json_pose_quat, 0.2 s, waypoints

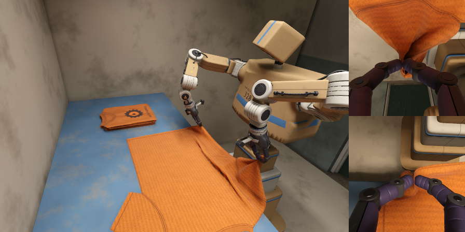R 308 -200 64, -45 0 -89, 0 100 0, 0, tips 0 1 143, 0 17 145. L 266 253 154, -32 0 -95, 1 -100 0, 0, tips 0 2 144, 0 -13 145. Base. Camera 816 703 662, -31 -82 -47, -94 34 4
{"right": {"position": [0.308, -0.200, 0.064], "rotation": [0.233, 0.001, -0.972, 0.001], "gripper": 0.000, "thumb": [0.000, 0.001, 0.143], "index": [0.000, 0.017, 0.145]}, "left": {"position": [0.266, 0.253, 0.154], "rotation": [0.000, -0.987, -0.004, 0.162], "gripper": 0.000, "thumb": [0.000, 0.002, 0.144], "index": [0.000, -0.013, 0.145]}, "base": [0.000, 0.000, 0.000]}

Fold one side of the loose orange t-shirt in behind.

{"right": {"position": [0.297, -0.201, 0.059], "rotation": [0.230, 0.001, -0.973, 0.002], "thumb": [0.000, 0.023, 0.128], "index": [0.000, -0.019, 0.124]}, "left": {"position": [0.241, 0.253, 0.144], "rotation": [0.000, -0.983, -0.004, 0.184], "thumb": [0.000, -0.020, 0.129], "index": [0.000, 0.021, 0.123]}}
